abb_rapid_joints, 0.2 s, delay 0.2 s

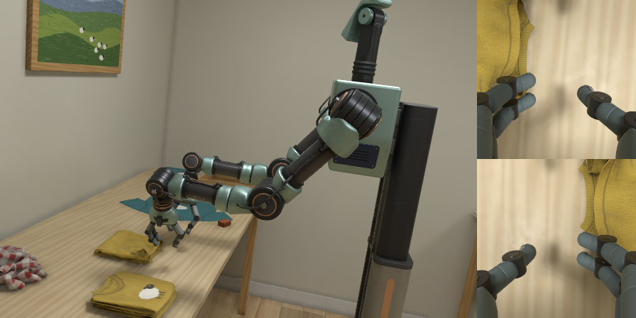R joints 31 -9 62 15 -91 5, 574 -67 84, 0 39 -92, 100 1 0, 43, tips 0 -30 146, 12 30 147, -12 29 147. L joints 31 -9 62 16 -91 4, 575 70 85, 0 -40 -92, -100 2 0, 43, tips 0 31 146, 12 -29 147, -12 -30 147. Torso joints 824. Base. Camera 159 1360 646, 16 -97 -19, -97 -19 12
T_ROB_R: MoveAbsJ [30.6,-9.4,61.8,14.6,-91.0,4.6], vmax, fine, tool0;
T_ROB_R: g_MoveTo 42.7;
T_ROB_R: Set_thumb [0.0,-30.3,145.9];
T_ROB_R: Set_index [11.5,29.7,146.7];
T_ROB_R: Set_middle [-11.5,29.4,146.7];
T_ROB_L: MoveAbsJ [30.7,-8.7,61.8,15.7,-91.1,3.8], vmax, fine, tool0;
T_ROB_L: g_MoveTo 42.9;
T_ROB_L: Set_thumb [0.0,30.5,145.5];
T_ROB_L: Set_index [11.5,-29.3,146.9];
T_ROB_L: Set_middle [-11.5,-29.6,146.7];
Set_torso [824.2];
Set_base [0.0,0.0,0.0];

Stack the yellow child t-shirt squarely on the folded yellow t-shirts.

T_ROB_R: MoveAbsJ [31.8,-9.2,60.4,15.0,-92.7,5.3], vmax, fine, tool0;
T_ROB_R: g_MoveTo 43.1;
T_ROB_R: Set_thumb [0.0,-30.0,145.9];
T_ROB_R: Set_middle [-11.5,29.6,146.7];
T_ROB_L: MoveAbsJ [31.6,-8.8,60.8,15.7,-92.6,4.6], vmax, fine, tool0;
T_ROB_L: g_MoveTo 43.4;
T_ROB_L: Set_thumb [0.0,30.8,145.5];
T_ROB_L: Set_index [11.5,-29.8,146.9];
Set_base [0.2,0.0,0.0];
